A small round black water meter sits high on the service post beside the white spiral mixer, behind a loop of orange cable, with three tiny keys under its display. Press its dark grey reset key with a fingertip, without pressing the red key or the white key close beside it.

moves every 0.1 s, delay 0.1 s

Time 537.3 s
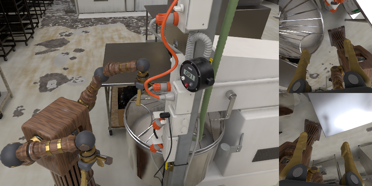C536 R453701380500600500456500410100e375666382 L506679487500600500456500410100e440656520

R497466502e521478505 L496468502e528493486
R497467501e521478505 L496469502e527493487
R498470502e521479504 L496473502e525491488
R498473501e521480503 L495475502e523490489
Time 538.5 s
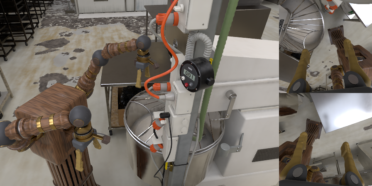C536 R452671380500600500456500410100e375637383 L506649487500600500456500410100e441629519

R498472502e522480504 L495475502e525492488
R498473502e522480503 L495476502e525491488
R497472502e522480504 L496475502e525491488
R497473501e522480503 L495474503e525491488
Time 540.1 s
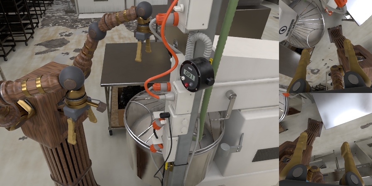C536 R452634380500600500456500410100e374600383 L506612487500600500456500410100e440591520

R497483502e523487502 L494486503e522494489
R497487501e524494503 L495490502e525503488
L495495502e527512487
Le528517486
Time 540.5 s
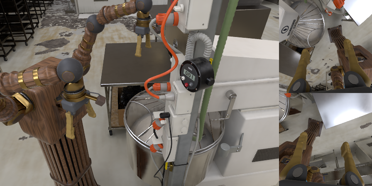C536 R452629380500600500456500410100e374592382 L506607487500600500456500410100e439582520

hold
hold
hold
R505496501500500494460
R514492501500499489460
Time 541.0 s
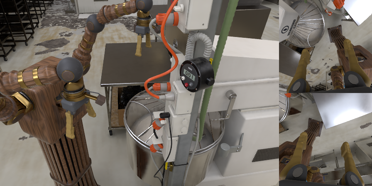C536 R452628380500600500456500410100e374591382 L506606487500600500456500410100e439581520

R525488501499499483460
R533485500499499479460
R538483501499499477460
R540482501500499476460 L495502503
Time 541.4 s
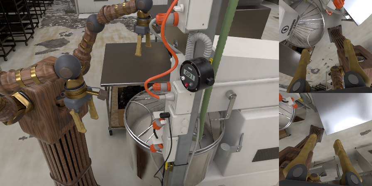C536 R460625380516599499457506410043e373592382 L506606487500600500456500410100e439581520

R540482501499498476471
R540482501499498476500
R540481502499499475500
R540481502500499475500
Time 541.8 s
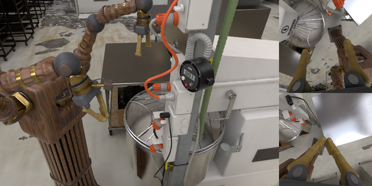C536 R475620380542591499462517409000e374593381 L506606487500600500456500410100e439581520

R539482503500499475500
R538482503499498476500e526512502
R538482504499498476500
R537481504499498476500
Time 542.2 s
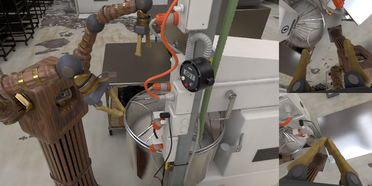C536 R491613381568573500471527408000e376594380 L506606487500600500456500410100e439581520

R537482505499499475500
R536482505499499475500
R535483506499499475500
R535483507499498475500
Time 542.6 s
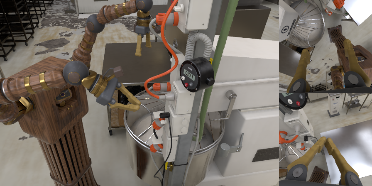C536 R503608382584555501480532408000e378596379 L506606487500600500456500410100e439581520

R535484508499498476500
R534484510499498476500
R533485512499498476500e542519511
R531487515499498475500e544518515
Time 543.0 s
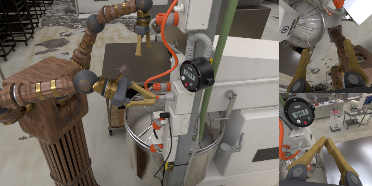C536 R516602383595530502491536407000e383598380 L506606487500600500456500410100e439581520

R530489519499497475500e546515523
R528492523500497476500e550515531
R525492523499498475500e552515538
R521494523499498476500e552524533
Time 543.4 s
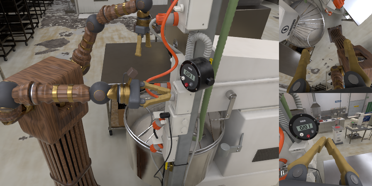C536 R528598386600503505504537407000e392597388 L506606487500600500456500410100e439581520

R513497522499499479500e547529521
R506499517500499483500e539532511
hold
hold
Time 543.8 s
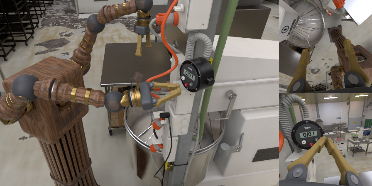C536 R536596391597478506513534407000e401598398 L507606487500600500456500410100e439581520

hold
hold
hold
hold
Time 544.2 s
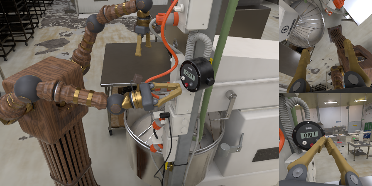C536 R536597392596474506515533407000e403599399 L506606487500600500456500410100e439581520

hold
R495499506
R494498506
hold
R494499506
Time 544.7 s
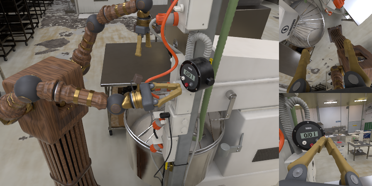C536 R536596392596474506515533407000e403599399 L506606487500600500456500410100e439581520

hold
hold
hold
R500500509
R506501513
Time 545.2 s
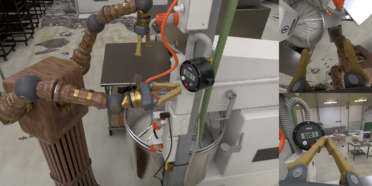C536 R536596392596474506515533407000e402598399 L506606487500600500456500410100e439581520

R512502518
R514503520500499499500
R513502520
R510502518
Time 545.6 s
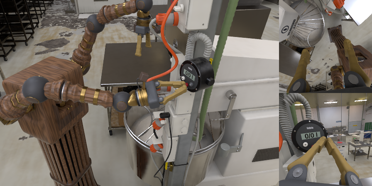C536 R542597396596474506515533407000e407601402 L506606487500600500456500410100e439581520

R506501515
R502502513499499500500
R499502512
R497502511
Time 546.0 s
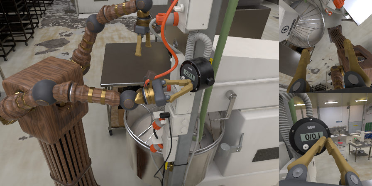C536 R546597399596474507515533407000e412607405 L506606487500600500456500410100e439581520

hold
hold
hold
hold
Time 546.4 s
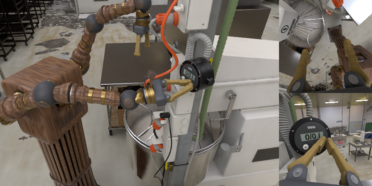C536 R547597399596474507515533407000e414608405 L505606487500600500456500410100e439581520

hold
R497506512
hold
R492508509
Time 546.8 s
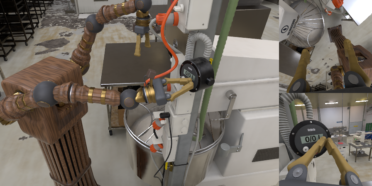C536 R547595398596473507516533407000e414608405 L505606487500600500456500410100e439581520

R485508505
R474507499500500501500e496503486
R461506492500500500500e486495479
R451502489e479490476
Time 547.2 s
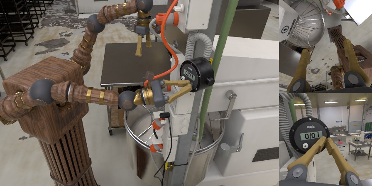C536 R544597397596474506515533407000e411605404 L507607487499600500456500410100e439581520

R446503489500500499500e478490477
R452504493
R464505497
R477504500
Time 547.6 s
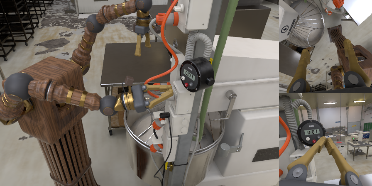C536 R528599392596473505514533407000e397595397 L506606487500600500456500410100e439581520

R487502501
hold
R495499503
hold
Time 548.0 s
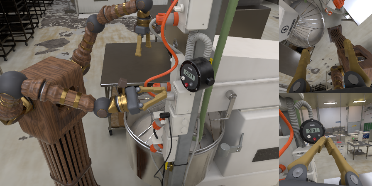C536 R524600391596474506515533407000e393593395 L506606487500600500456500410100e439581520

hold
R497499503500500500540
R497499503500500500540
R497499503500500500540
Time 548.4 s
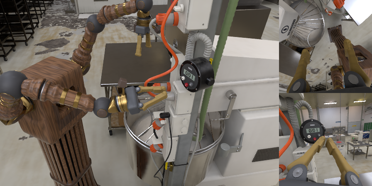C536 R524600392596474506515533407011e392593395 L506606487500600500456500410100e439581520

R497499503500500500540
R497499503500500500540
R497499503500500500540
hold
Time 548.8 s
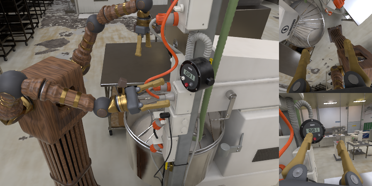C536 R524600392596474505514533407082e392592395 L506606487500600500456500410100e439581520

hold
hold
hold
hold
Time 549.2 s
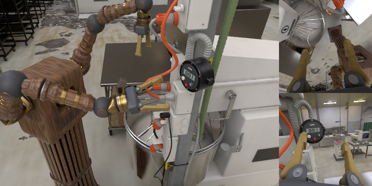C536 R524600392596474505514534407100e392592395 L506606487500600500456500410100e439581520

hold
hold
hold
hold
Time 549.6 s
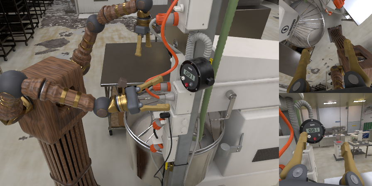C536 R524600392596474505514534407100e392592396 L506606487500600500456500410100e439581520

hold
hold
hold
hold
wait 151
done
